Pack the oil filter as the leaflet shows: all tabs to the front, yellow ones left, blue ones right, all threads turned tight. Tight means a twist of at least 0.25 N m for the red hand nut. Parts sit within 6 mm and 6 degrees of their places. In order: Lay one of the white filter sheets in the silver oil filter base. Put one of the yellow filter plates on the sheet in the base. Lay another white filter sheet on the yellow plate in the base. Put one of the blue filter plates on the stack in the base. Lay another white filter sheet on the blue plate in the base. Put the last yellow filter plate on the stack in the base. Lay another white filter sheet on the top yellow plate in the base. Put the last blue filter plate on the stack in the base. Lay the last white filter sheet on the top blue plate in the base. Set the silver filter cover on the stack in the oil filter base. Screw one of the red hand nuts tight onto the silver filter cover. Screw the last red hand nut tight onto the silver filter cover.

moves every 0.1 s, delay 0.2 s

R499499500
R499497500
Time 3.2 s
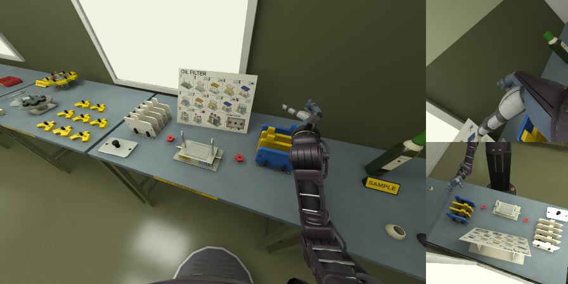C548 R570566347475495597597504525080t513490603i518589604m503590605r489590602l476588586e572619258 E504548

R499490500e500491500
R499481499e500482499
R499476499e500476498
R498477499e500476497
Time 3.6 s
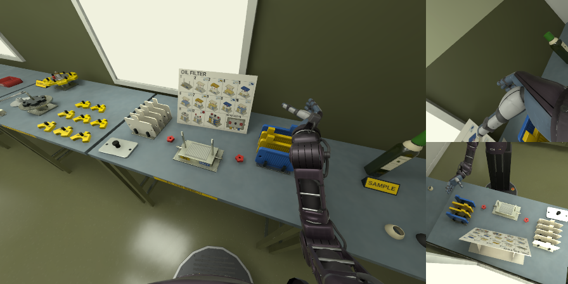C548 R570565348475495597597504525080t513490603i518589604m503590605r489590602l476588586e572618258 E504548

R499484500e500483498
R499492500e501492499
hold
hold
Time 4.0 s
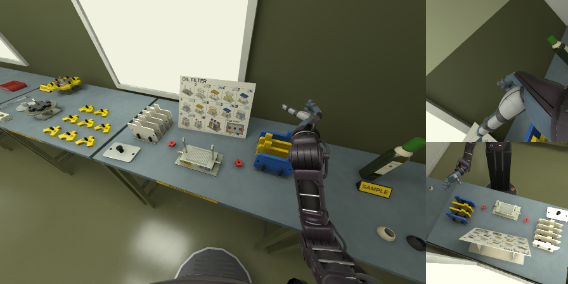C548 R570566348475495597597504525080t513490603i518589604m503590605r489590602l476588586e572619258 E504548

hold
hold
B501503500
B504510498
B508521497
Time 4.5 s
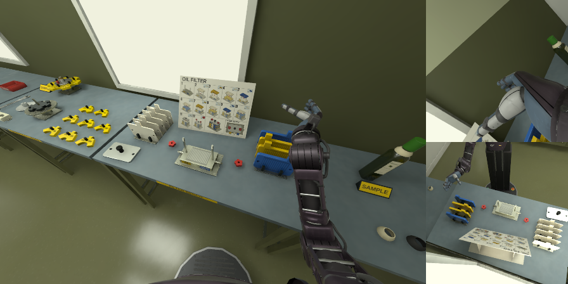C548 R570565348475495597597504525080t513490603i518589604m503590605r489590602l476588586e572619258 E504548

B512531495
B515541494
B518548492
B520554491
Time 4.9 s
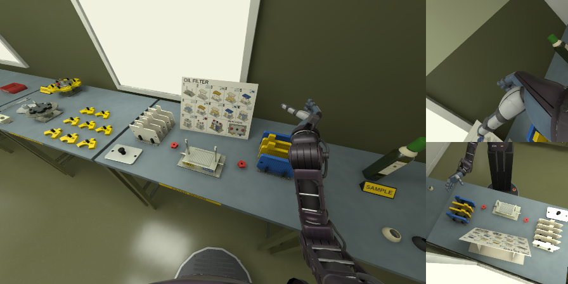C548 R569565348475495597597504525080t513490603i518589604m503590605r489590602l476588586e569619259 E504548

B522560490
B524564490
B525567490
B525567490
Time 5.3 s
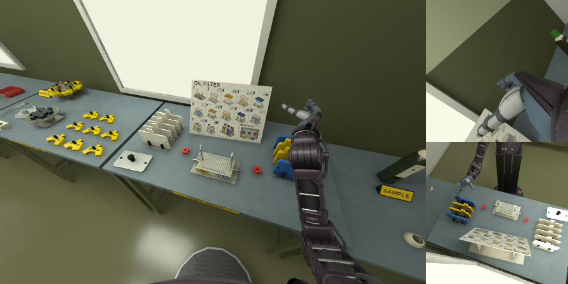C548 R570565348475495597597504525080t513490603i518589604m503590605r489590602l476588586e568619259 E504548

B525567489
B525565489
B523560490
B520555492
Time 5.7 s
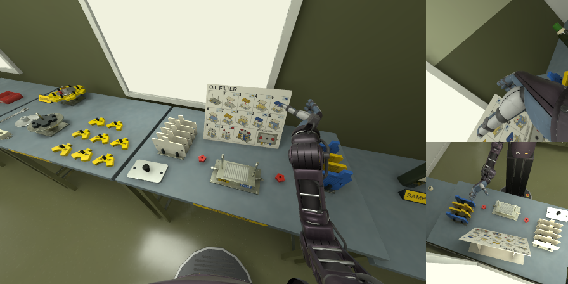C548 R570565348475495597597504525080t513490603i518589604m503590605r489590602l476588586e569619259 E504548

B518549493
B515540494
B512531495
B508522496
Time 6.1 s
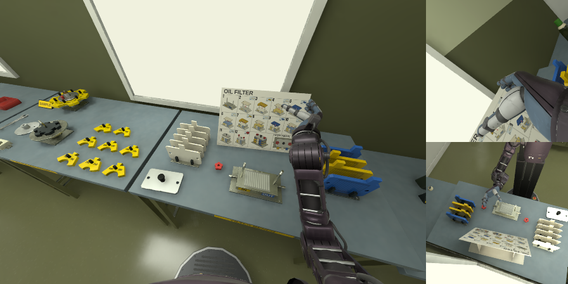C548 R570565347475495597597504525080t513490603i518589604m503590605r489590602l476588586e571619258 E504548

B504512498
hold
hold
hold
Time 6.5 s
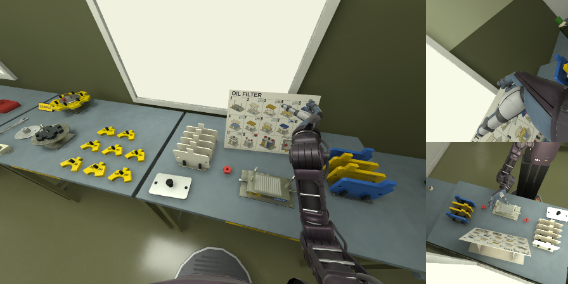C548 R570565347475495597597504525080t513490603i518589604m503590605r489590602l476588586e573619257 E504548

hold
hold
E498500
E481502
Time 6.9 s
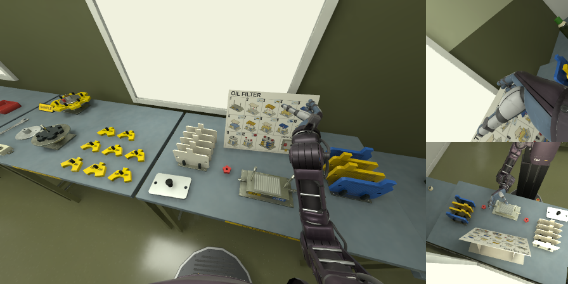C548 R570566348475495597597504525080t513490603i518589604m503590605r489590602l476588586e572619258 E504548

E453505
E424508
E410509
E421508
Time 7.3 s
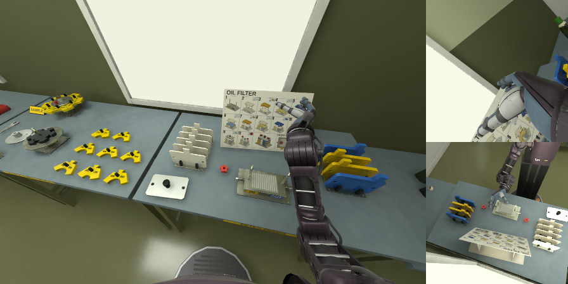C548 R558565354466495594594504535080t513490603i518589604m503590605r489590602l476588586e569618265 E499548

E448505
hold
hold
hold
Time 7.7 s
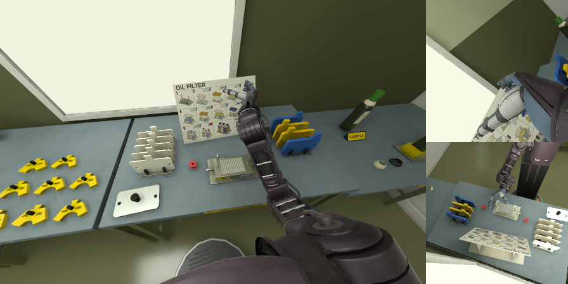C550 R517565366439495579579504561080t513490603i518589604m503590605r489590602l476588586e554618284 E481550

hold
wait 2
R492500500500498498500t500507501i500492501m500492500r500492500l500494503
R482501502499496496500t500512501i500488501m500488500r500488500l500491504
R467502504498492493500i500487501m500488500r500488500l500492504
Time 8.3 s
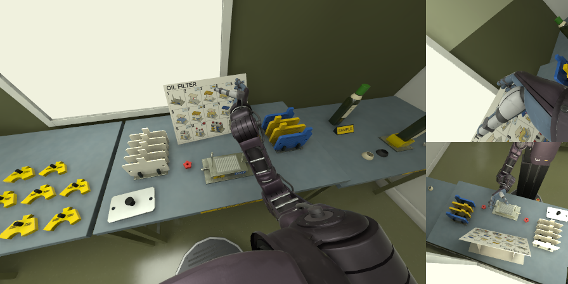C550 R514565366437495578578504563080t513490603i518589604m503590605r489590602l476588586e553618285 E480550

R454502505497489490500t500512500i500489500m500488500r500489500l500495503e490490519
R444502505497486487500t500512500i500489500m500488500r500488500l501486502e488486524
R440502504497485486500t500513500i500489500m500488500r500488500l501489502e485484525
R438501500498484486500t500513500i500489500m500488500r500488500l500488501e482483524
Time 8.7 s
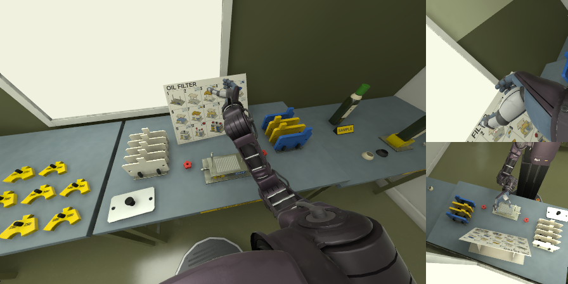C550 R501566368429504570570498571057t513504604i518573606m503575605r490575602l476579590e549614292 E480550

R438499497498483486500t500511500i500488500m500488500r500488500l500490500e480482523
R438498493499483486500t500510500m500489500r500489500l500489500e479481523
R438497490500483486500t500508500i500494500m500495500r500495500e477480522
R438497486501483486500t500503500i500496500m500496500r500496500e475479520
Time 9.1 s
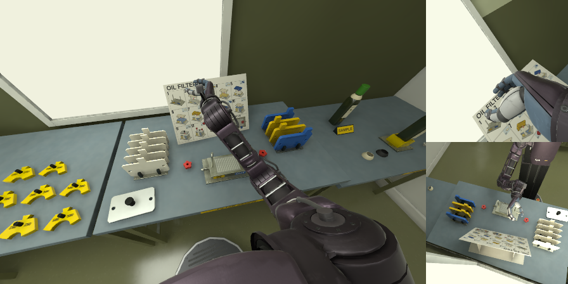C550 R477567368418520554553489584028t513518605i518559606m503560605r490560602l477563592e541608301 E480550

R439496483501483485500t500502499i500497499l500498500
R440496479501483485500t501511497i500492498m500495499
R441496476501483485500t500505499i500497499m500499499e472475515
R442496473501483486500t501511497i500495499m500497499e478467519
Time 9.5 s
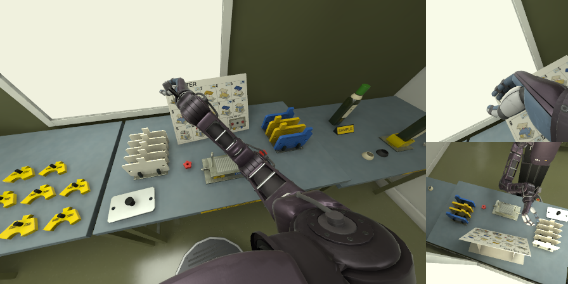C550 R453566362414536535530480593018t513524604i518554605m503554605r490555602l477557592e530599308 E480550

R444497470501483485500t500495501i500504501m500502500e483457523
R447499467501484485500e483451522
R450501464502486484500m500502501e480448518
R454505460502488483500e475449512
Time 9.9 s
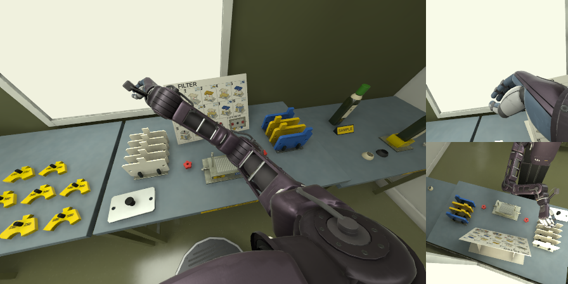C550 R431566351416552517504475597009t513530603i518551605m503553605r490554602l477556592e522584315 E480550

R459511458502489481500e473450507
R471522461504492481500t500499501e480456504
R486531467507494482500e487466502
R505541477510494484500e502485503
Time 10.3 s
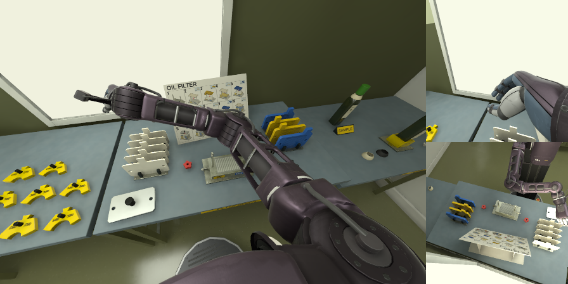C550 R415569337429570506483474595016t513525604i518554605m503554605r490554602l477556592e513566319 E480550

R519546485512492485500e514503504
R528547491511490487500e526512506
R530542493510489489500e527514505
R524532495507491492500e523509504
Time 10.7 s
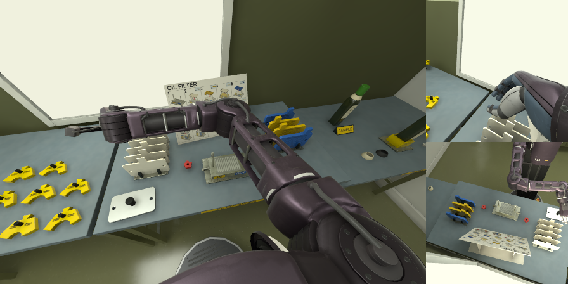C550 R418586329445582512469466589017t513524605i518554605m503554605r490554602l477556592e517564320 E480550

R516521496505494494500e515506502
R507510497502497496500
R503504497
hold
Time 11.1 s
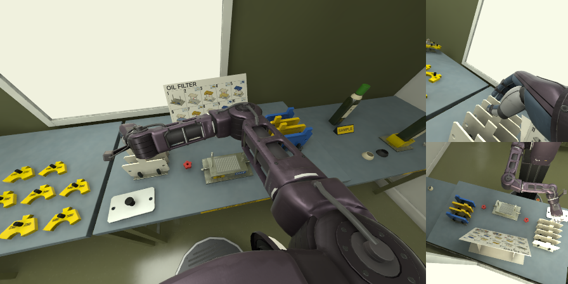C550 R426598327452587514456463582017t513524605i518554605m503554605r490554602l477556592e523567321 E480550

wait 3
R499499499
R499499498
R499499498
R499499498
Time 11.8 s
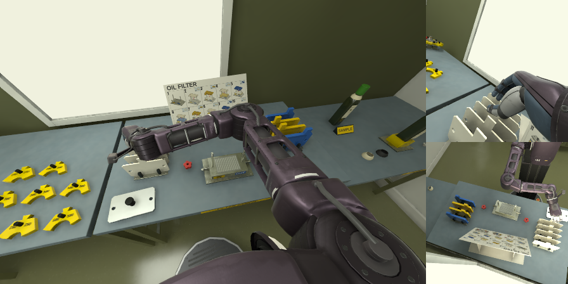C550 R427598327453587513455463582017t513524605i518554605m503554605r490554602l477556592e524567321 E480550

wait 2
R500505498498502500500
R501512496496505499500
R502523494493509497500
R503531492490512495500
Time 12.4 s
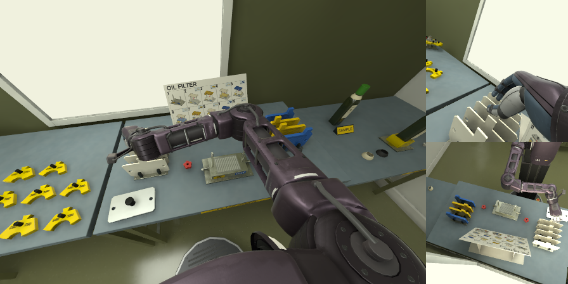C550 R427600327453588513457465584017t513524605i518554605m503554605r490554602l477556592e523569321 E480550

R503538493488514495500e486518492
R502540494488515495500e485512493
R501539496489514496500e482504494
R500536497491512496500e484498496
